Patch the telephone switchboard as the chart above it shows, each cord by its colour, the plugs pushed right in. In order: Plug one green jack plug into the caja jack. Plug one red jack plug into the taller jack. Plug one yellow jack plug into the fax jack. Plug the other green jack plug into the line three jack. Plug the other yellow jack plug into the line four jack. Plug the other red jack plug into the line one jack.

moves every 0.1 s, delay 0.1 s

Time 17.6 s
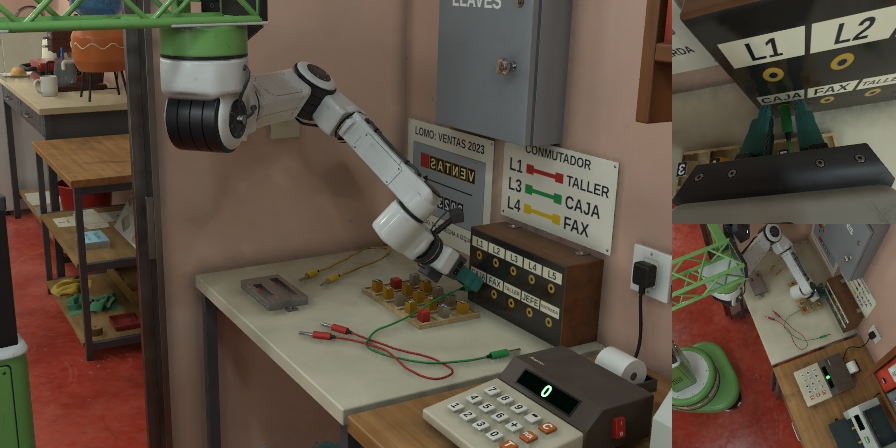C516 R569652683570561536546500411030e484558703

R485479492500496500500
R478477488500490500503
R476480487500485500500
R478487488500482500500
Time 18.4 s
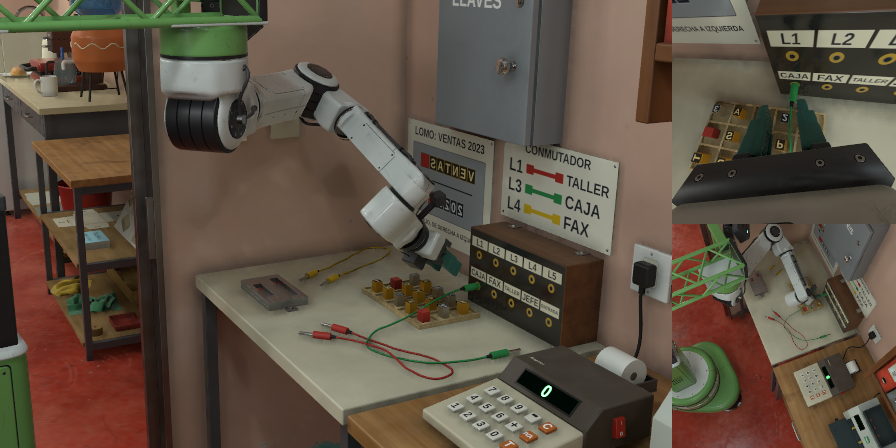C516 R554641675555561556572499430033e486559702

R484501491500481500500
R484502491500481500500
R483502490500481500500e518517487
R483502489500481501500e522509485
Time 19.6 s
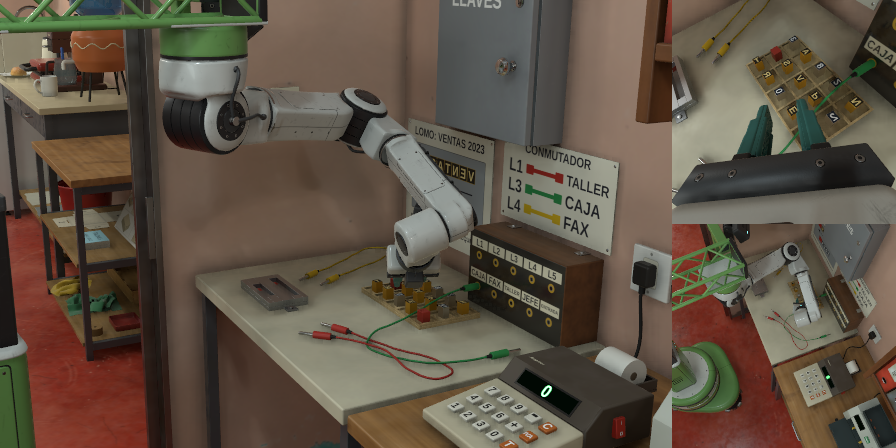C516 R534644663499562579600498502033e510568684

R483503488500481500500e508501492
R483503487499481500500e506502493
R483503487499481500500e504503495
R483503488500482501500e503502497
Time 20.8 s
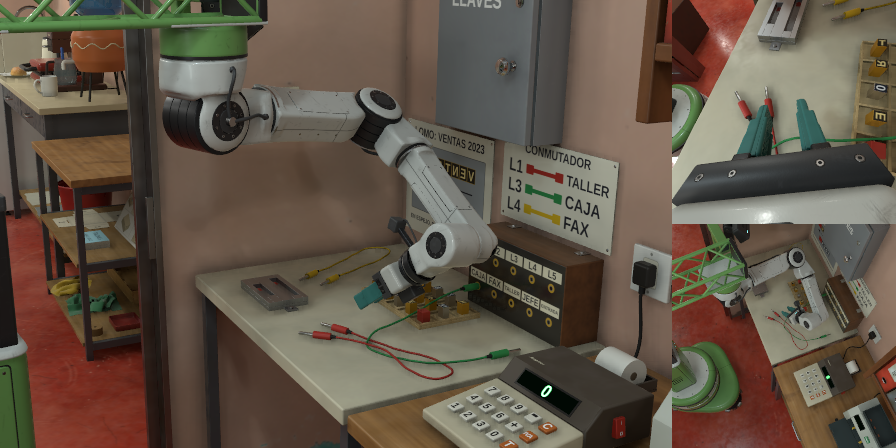C516 R512648646440562550563499578033e515567678

R485504486499482500500e489510510
R485504486499482500500
R487503487500484500500
R490502490500488500500
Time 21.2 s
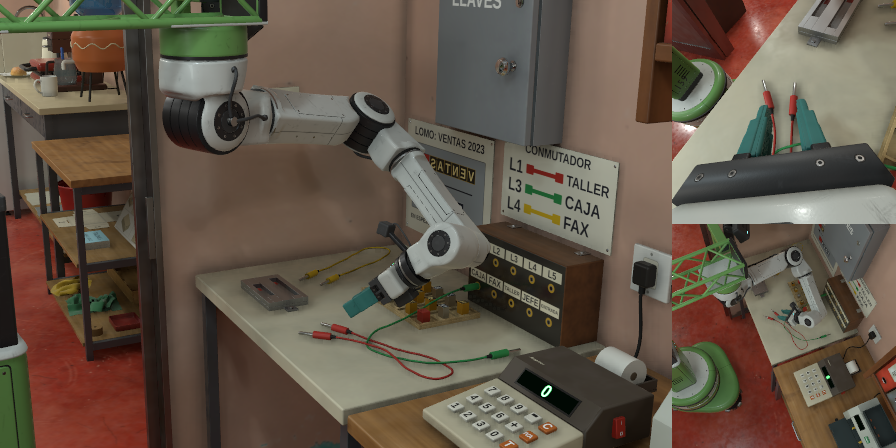C516 R505649640429562532540499592033e511570682

R494501493500492500500
R497500497
hold
hold
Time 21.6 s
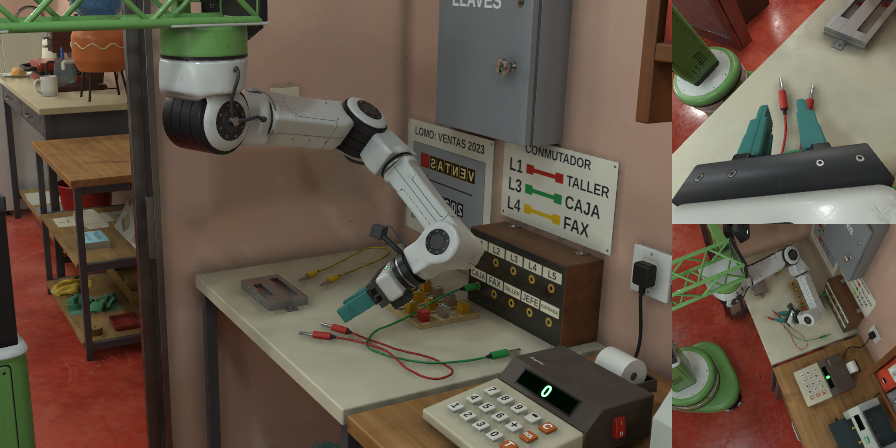C516 R503650637425562523528499596033e509573684

hold
R491506502499500500500
R481513504
R477517505499500501500
R479518504
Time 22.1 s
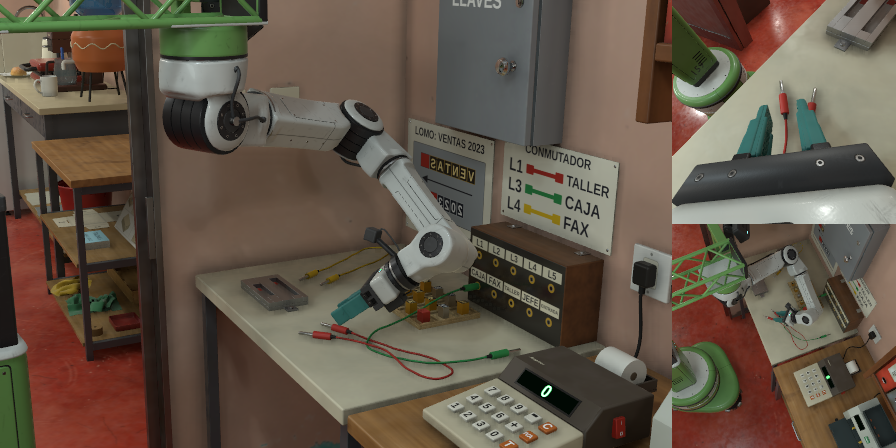C516 R500652638425562522528499596033e506575686

R484518503e494510502
R490517502e498508499
R496511501
hold
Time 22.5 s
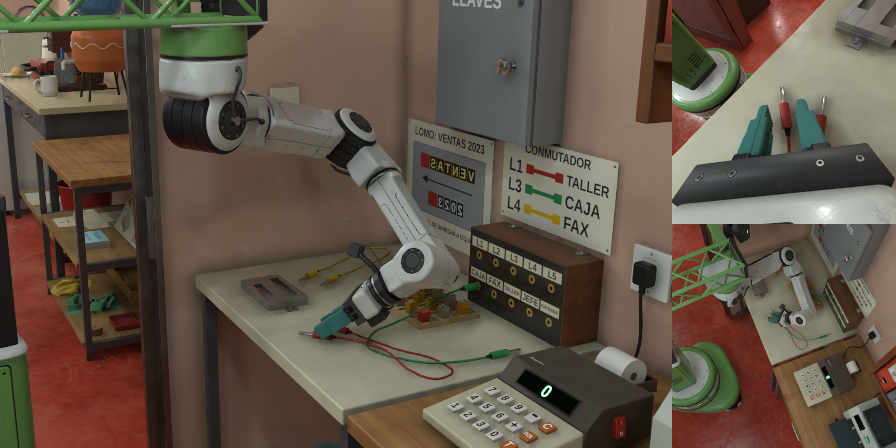C516 R492660639425562522528500596033e503579687

hold
R500499500500500500467
hold
hold
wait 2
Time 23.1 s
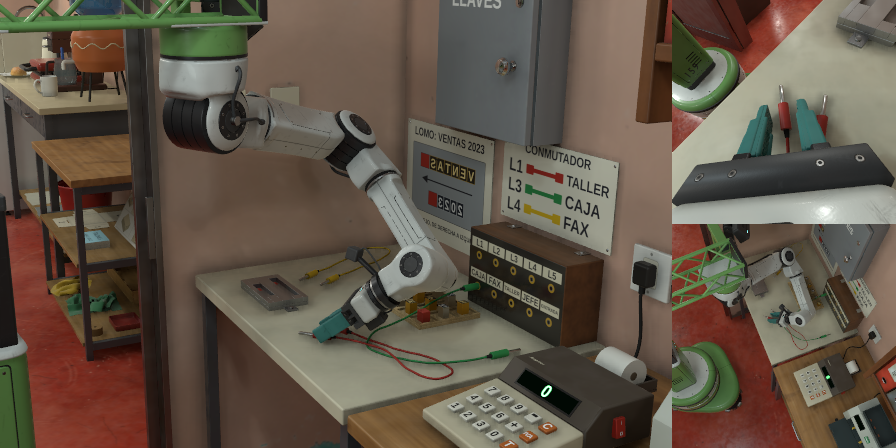C516 R492661639424562522528500596033e503580687

hold
hold
hold
hold
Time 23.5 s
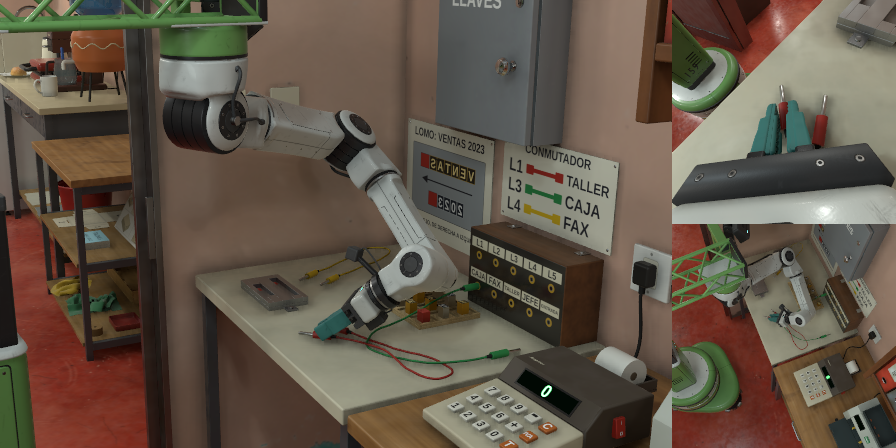C516 R492661639424562522528500596013e503580687

hold
R502489499
R506477499500502500500
R513469501500507500500
R519467502500512500500
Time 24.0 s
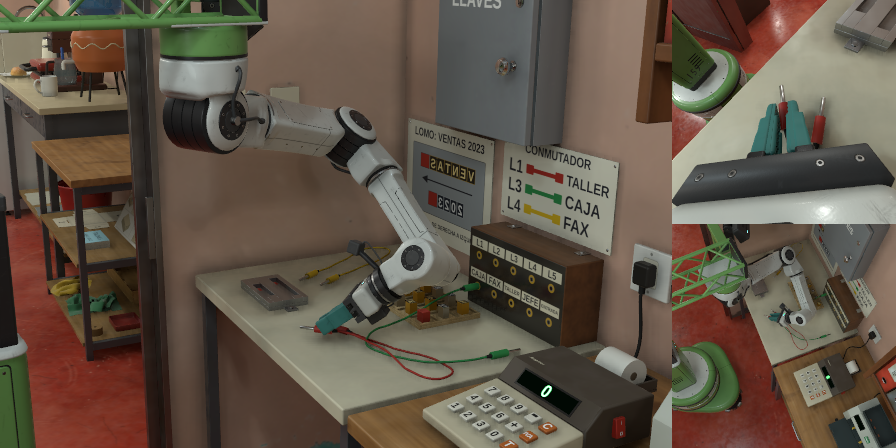C516 R493657639425562523529500596012e504577688

R522473504500516500500
R522483506500519500500e522480483
R521490506500520501500
R520493506501520500500
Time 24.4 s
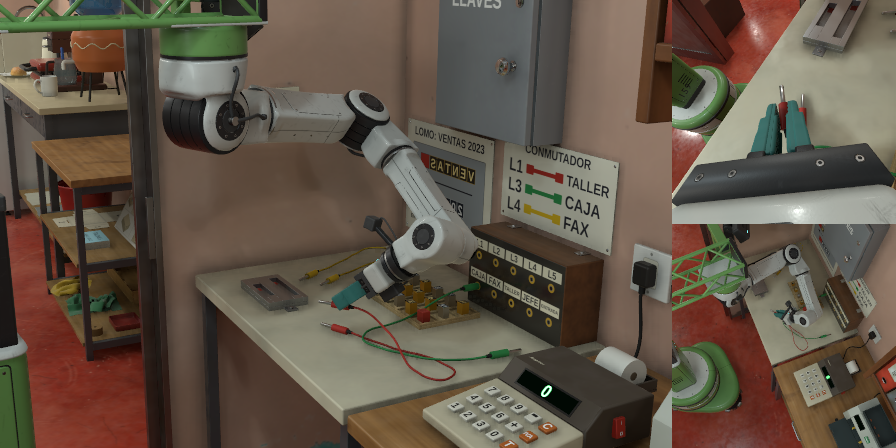C516 R501646641432562538549500587012e511568683

R519495506501519500500
R519497506500519500500
R520498506500520500500
R520498506500520500500e513488484
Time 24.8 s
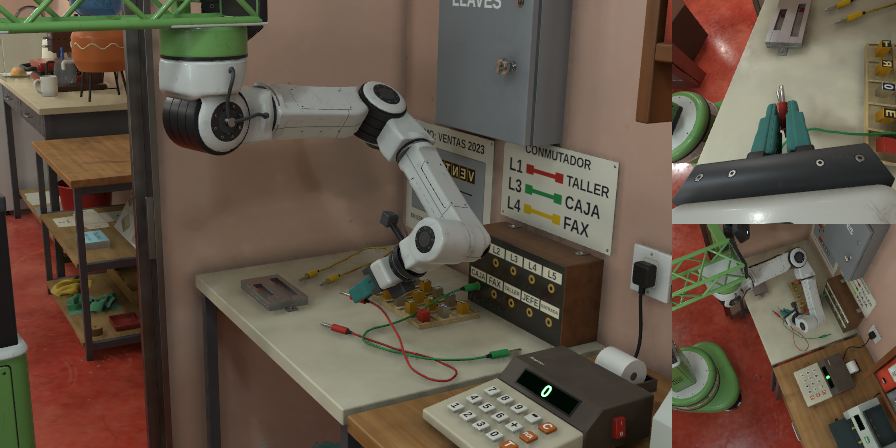C516 R510644643445562556572500570012e518564676

R520498505500519500500
R520498505500519499500
R520498505500520499500
R520498504500520500500
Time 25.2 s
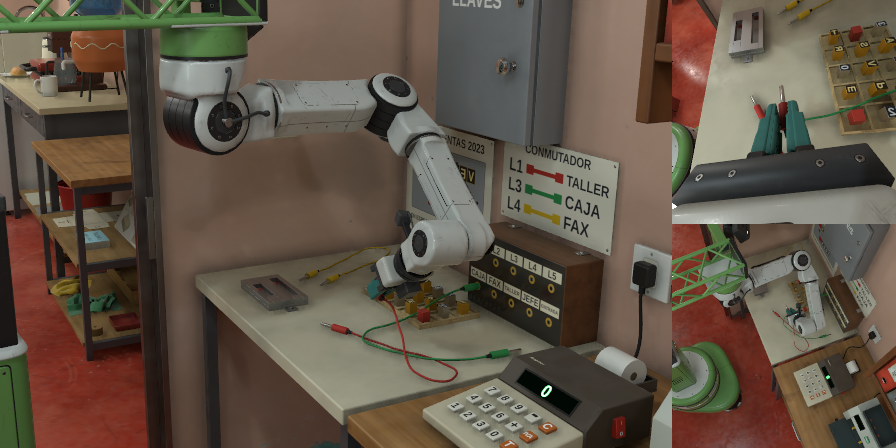C516 R518643646463562570589500546012e523559670

R521498504500520500500
R521499504500519500500e506488490
R521499504500519500500e506486489
R521499503500519500500
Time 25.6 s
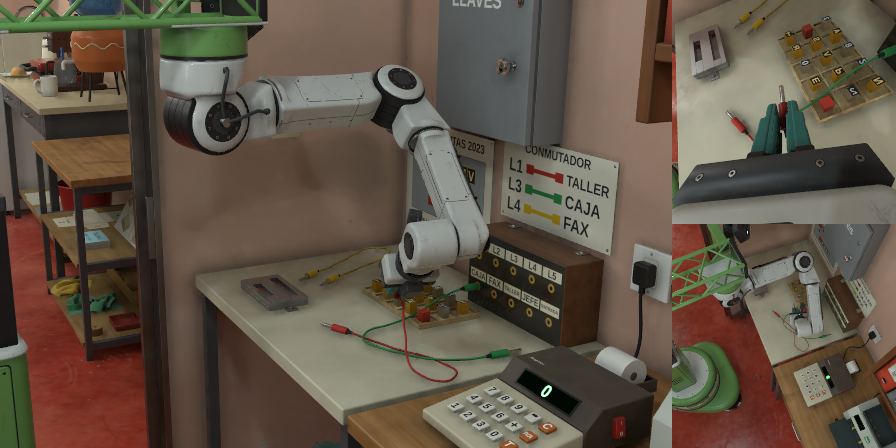C516 R526643647482562577597500522012e525555666

R521499503500520499500
R521499503500520499500
R521499503500519500500
R521499503500519500500
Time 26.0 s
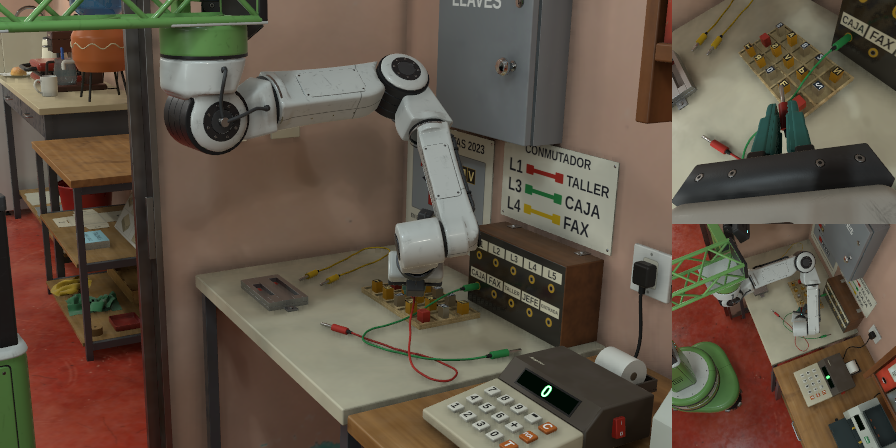C516 R536642649508562578600500490012e527549663

R520499502500520500500
R520499501500520500500e499486498
R520500501500519500500e497489503
R520500501500519500500e492496514
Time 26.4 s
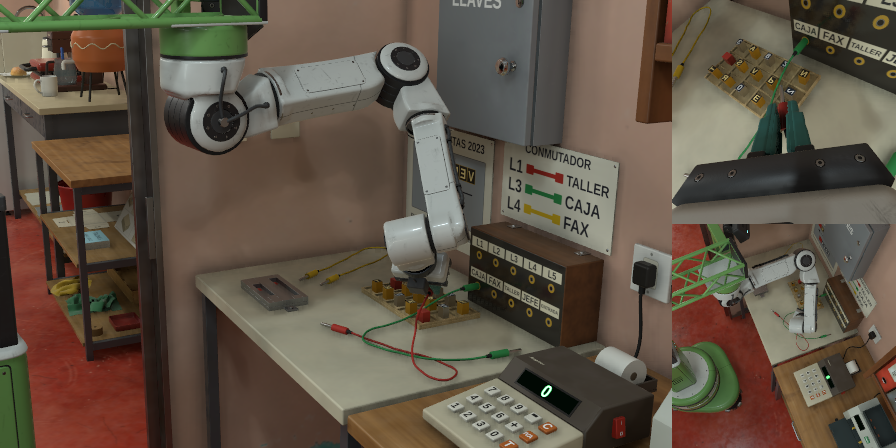C516 R545642650529562573593500463012e526544662

R519500501500520500500e487503523
R520500501500520499500e486502523
R520501501500520499500e485500523
R520501501500519500500e485498521
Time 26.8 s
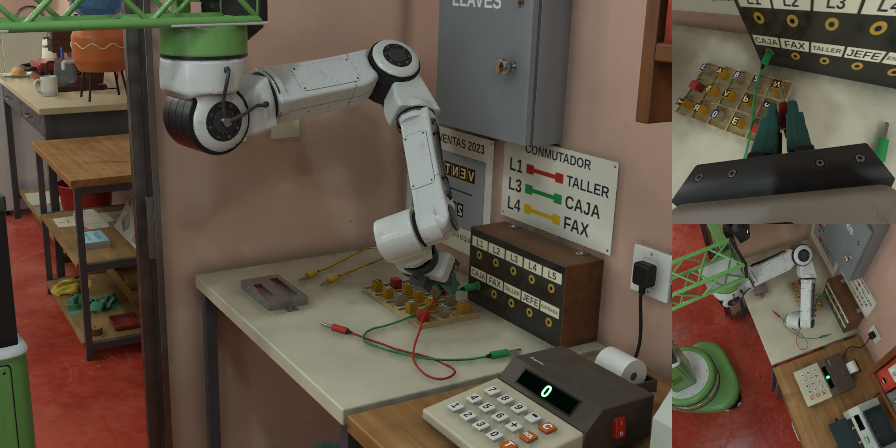C516 R554643650549562562578500438012e522544669

R520503501500519500500e484500521
R521505502500519499500e484503520
R521510503499517499500e483510521
R521514504499514500500e484514520
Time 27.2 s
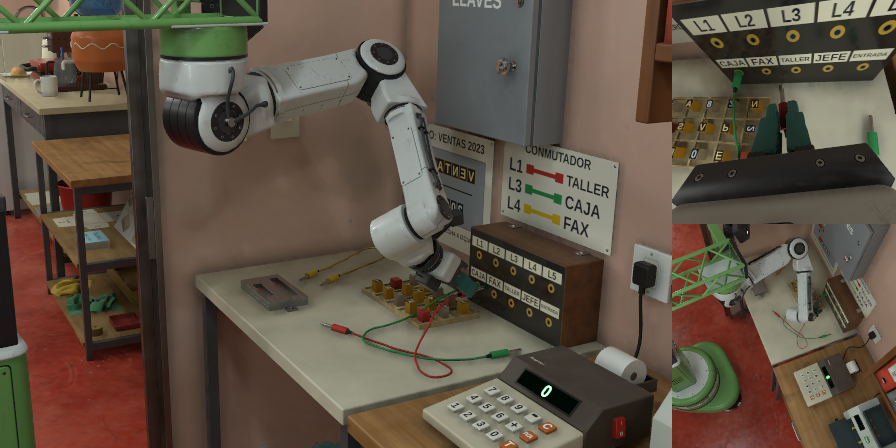C516 R563644651564561546558500419012e516545677

R518519505500509500500e491518512
R514520505500505500500e495520507
R508514503e496515505
hold
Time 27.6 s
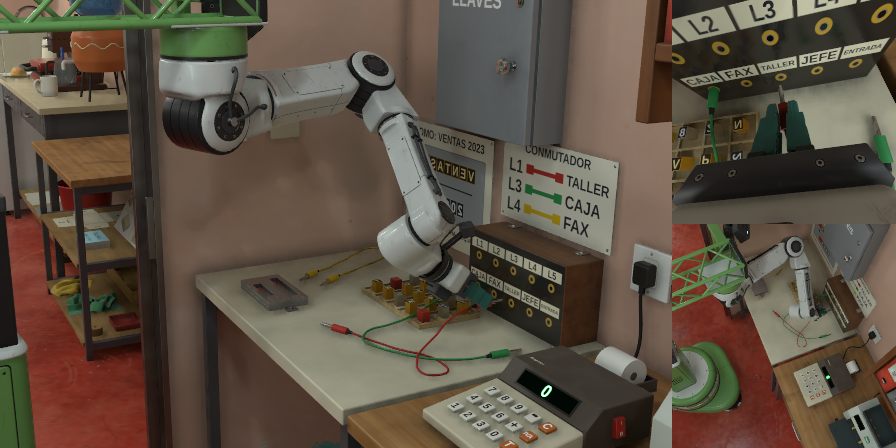C516 R570651652570561536546500411012e512552683

hold
hold
hold
R504500502
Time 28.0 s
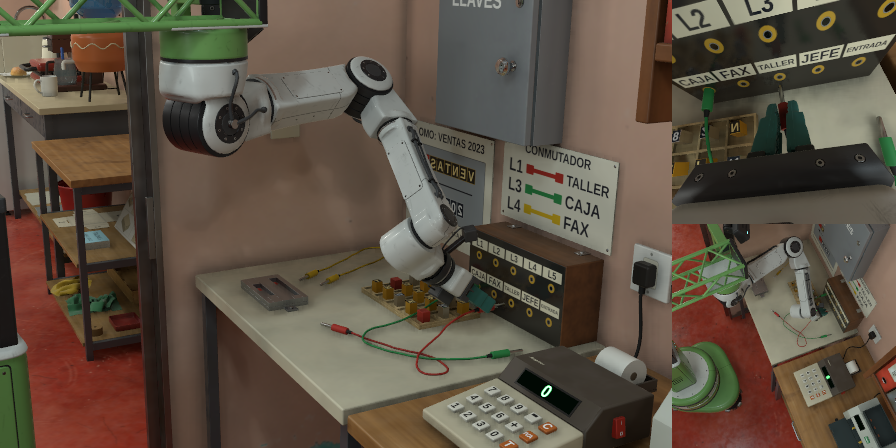C516 R571652653570561536545500411012e511553684

R508500504500501500500
R510499505
R509499505
R509499505
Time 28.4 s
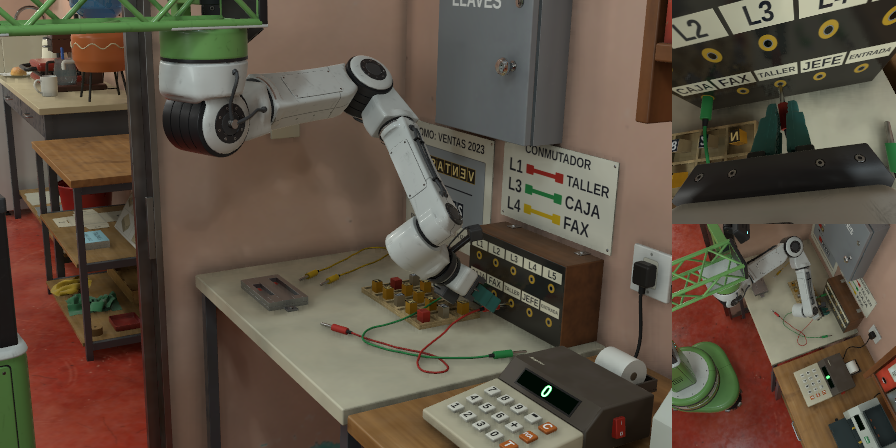C516 R574652654571562535544500410012e511553684

R511499505
R512500506
R513500507
R514500508
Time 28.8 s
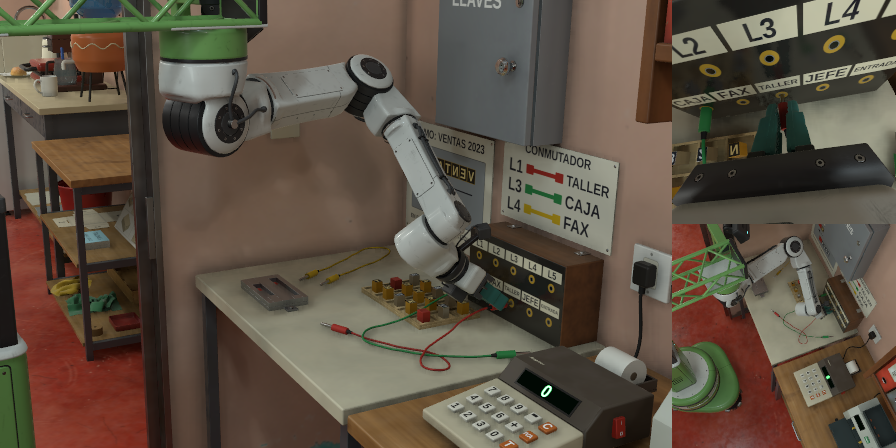C516 R578653657570562535545500410012e511552683

R516499508
R516498508
hold
R504498502
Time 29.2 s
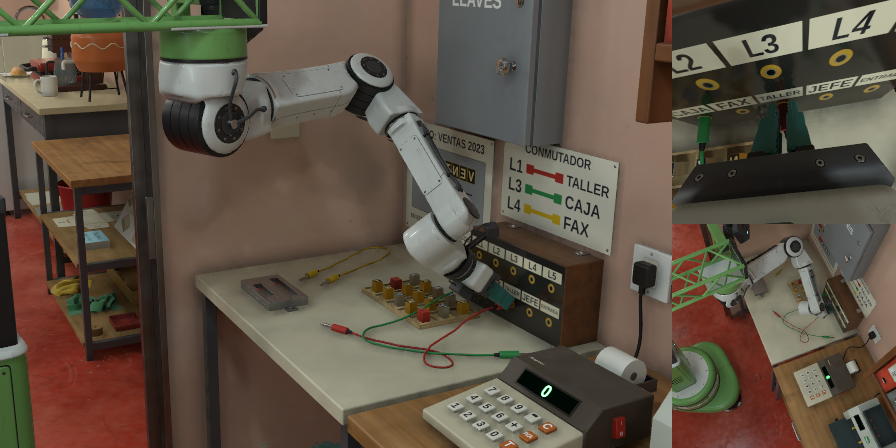C516 R581653658569563535545500411012e511552683

R501498500
hold
hold
R501499500501500499518
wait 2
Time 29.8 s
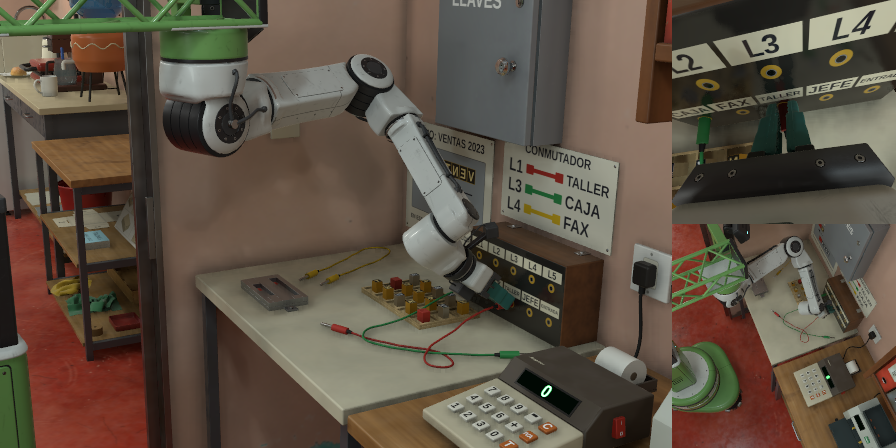C516 R581653658570562535545500411012e512552683

hold
hold
hold
R498498499
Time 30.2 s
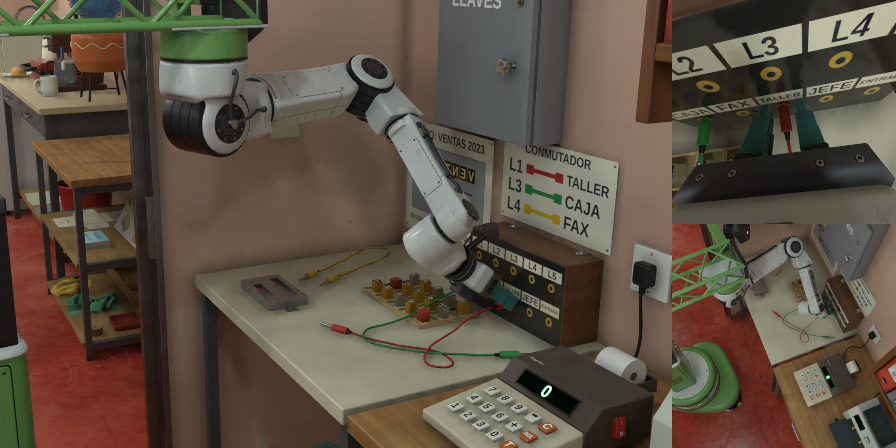C516 R582653658570562535545500411030e512552683

R493490497
R488481496499498500500
R480475500499493500500e495481502
R473476506499486500500e495483502
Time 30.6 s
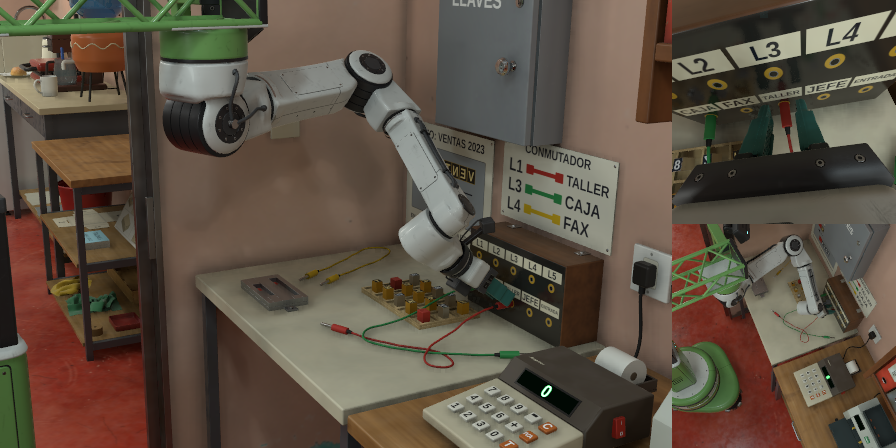C516 R579649657570562536545500411030e510549684

R473483510499482500500
R476492513499481500500
R480497515499480500500
R481499516499480500500
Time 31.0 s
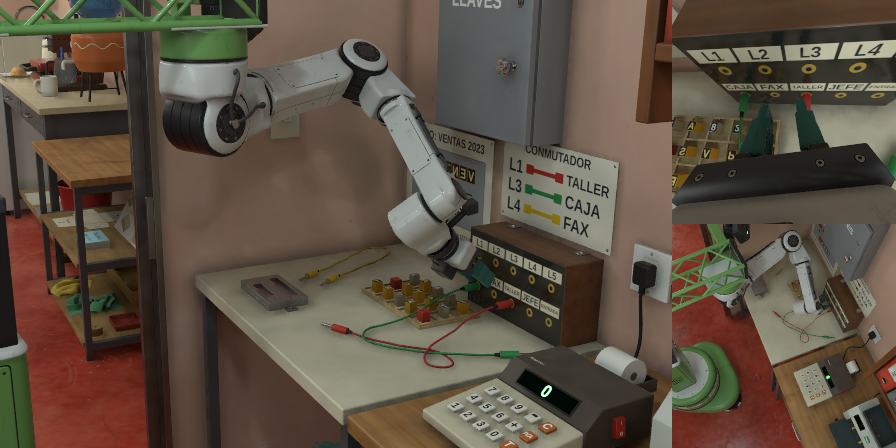C516 R568641661560562549564498424030e509545685

R482501516499480500500
R482501515499480500500
R482501514499480501500
R482501514499480501500e498507503
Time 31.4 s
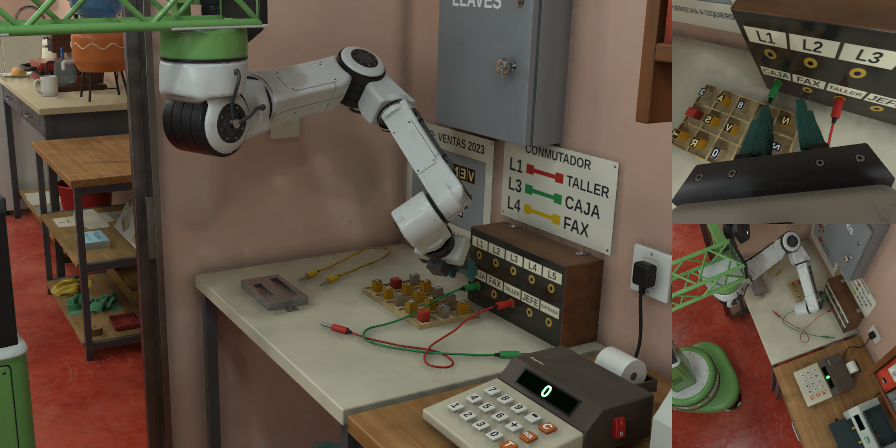C516 R562641667546563562582497442030e508549686

R483500514499480500500e499506501
R482501513499480500500
R482501513499481500500
R483500513499481500500
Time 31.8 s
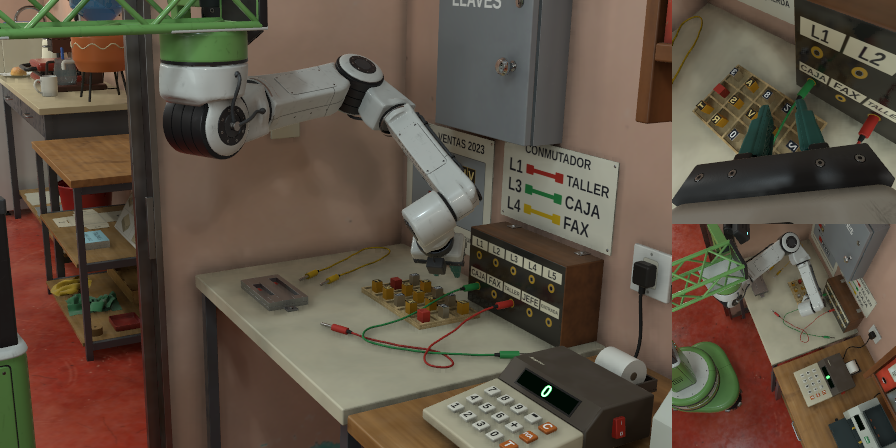C516 R553642673523565572596497472030e507553688

R483501513499480500500
R482501513499480500500
R482501513499480500500
R483501513499481500500
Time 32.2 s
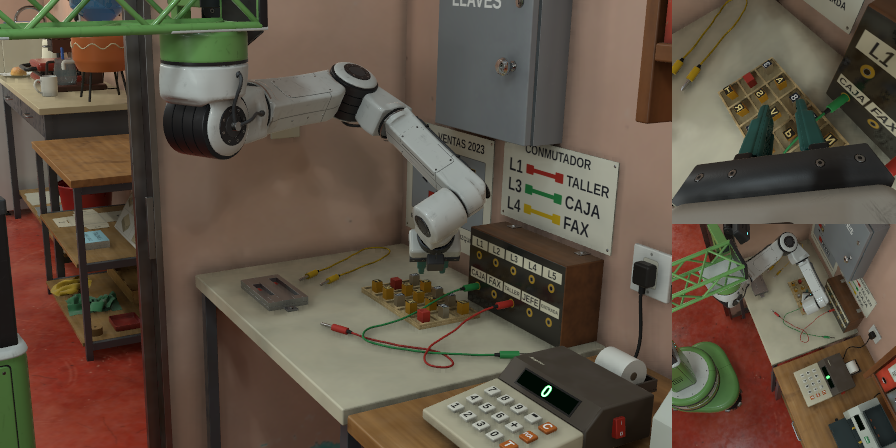C516 R546642679502566575600496501030e504557690

R483502513499481500500e494503505
R483501513499480500500
R484501513499480499500e496496503
R483502513498480499500e493498506
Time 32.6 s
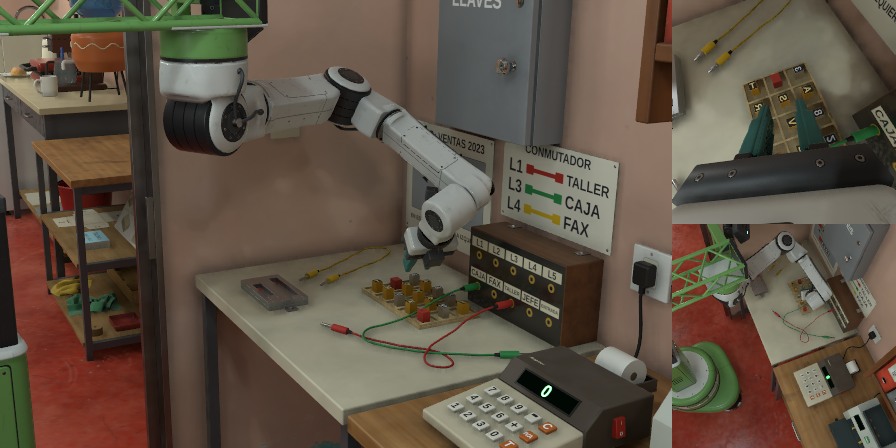C516 R539643685481567571596496529030e501559693

R484501513499481500500e490502508
R484501513499481500500e492501506
R485501513499480499500e495495504
R485501513499480499500e491499506
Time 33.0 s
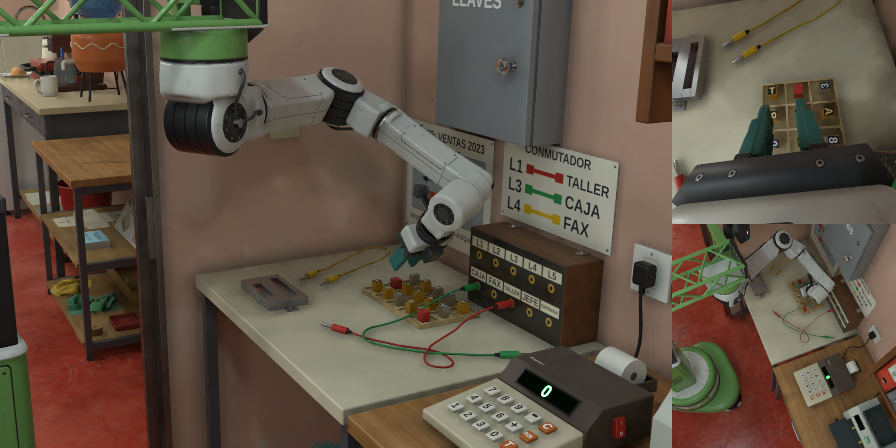C516 R532644690462569562584497555030e498559695

R486501513499480499500e489504508
R486502512499481499500
R486502512500481499500
R486502512500481499500
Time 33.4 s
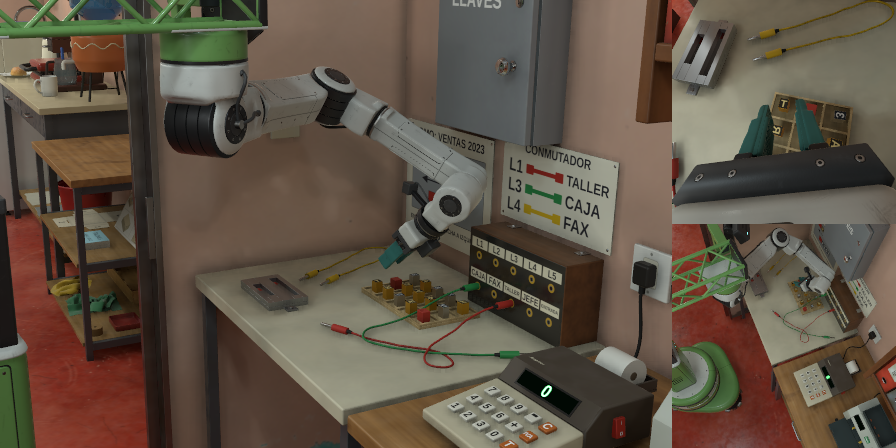C516 R526644696447570547564496577030e493559698

R487502511499480500500
R488501511499480499500
R489501512499481499500
R488502512499481499500e486506506
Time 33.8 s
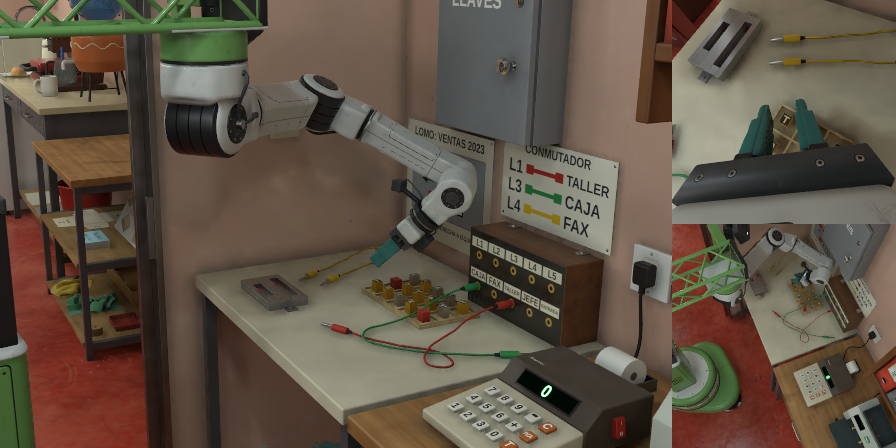C516 R521645700438571532543496590030e487563701

R489503511500480499500e487507505
R489502511500480499500e489506504
R490502511500481499500
R490502512500481499500
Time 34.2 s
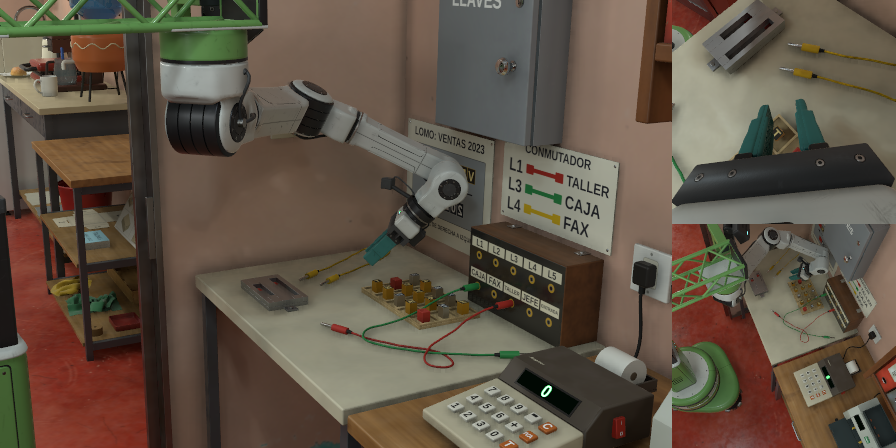C516 R516646706432573510511497599030e482566703

R490502512499481499500
R490501512499480499500
R491502511500480499500
R492503511500481498500
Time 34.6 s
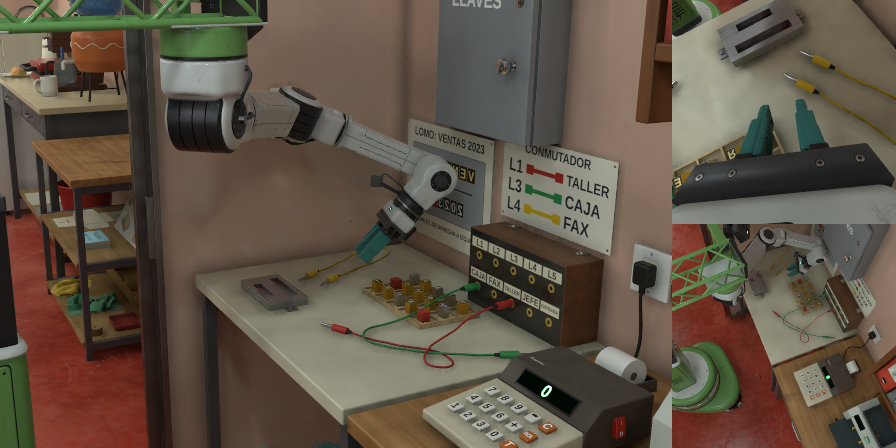C516 R512647711433573490483498598030e477570705

R492502512500481498500
R492501513500481499500
R493502512500481499500
R492502513500480499500
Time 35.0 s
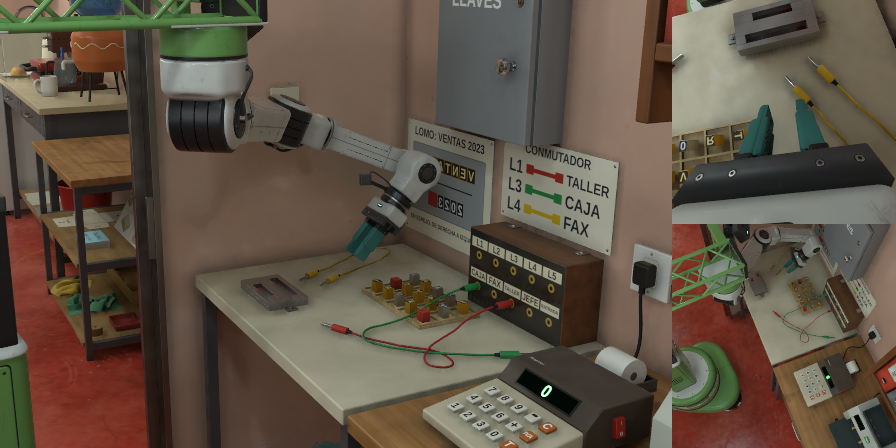C516 R508648716440575471455498589030e472574706

R492502513500480499500e490505502
R493503513500481499500
R493502514500481499500
R493502514500482499500
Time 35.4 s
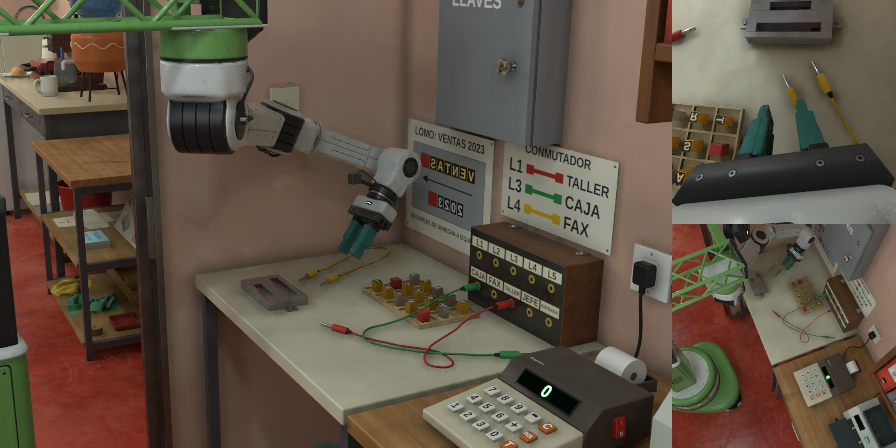C516 R505649722452576456432499573030e468577706

R494501512500485499500
R496501509500489499500
hold
R500500501
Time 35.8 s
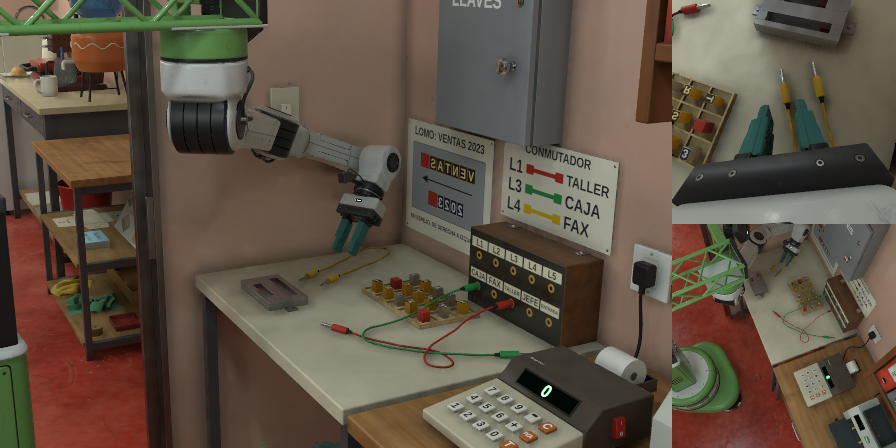C516 R503650727464576446417501556030e465580706

R500500500500500500500
hold
hold
R495506492
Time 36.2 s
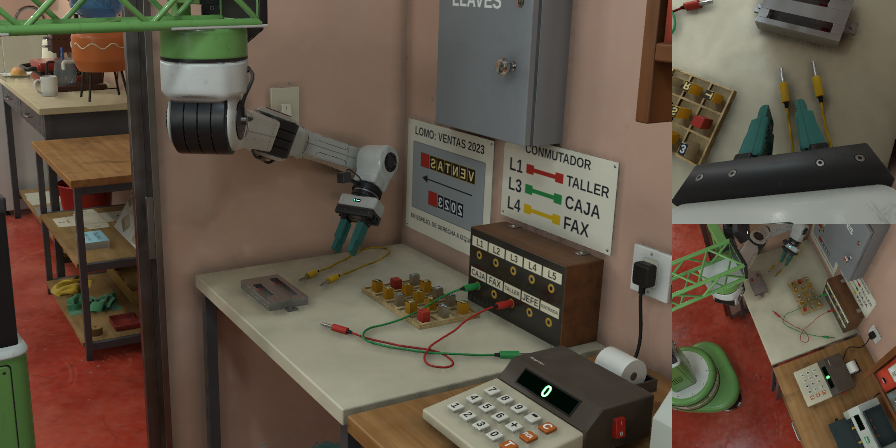C516 R503650727465576445416501555030e465580706

R490513485
R487518482500500501500
R488519483
R491520486e489507500
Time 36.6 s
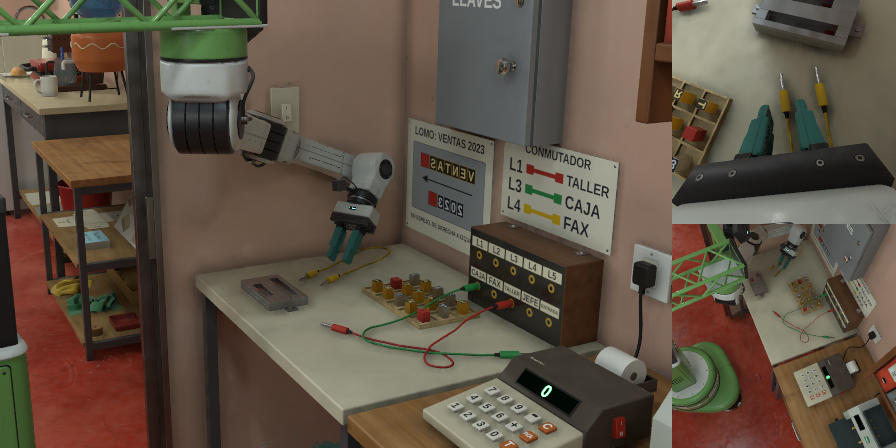C516 R499655722465576445416500555030e459582707

R494517491
R497510496
R499503499
hold
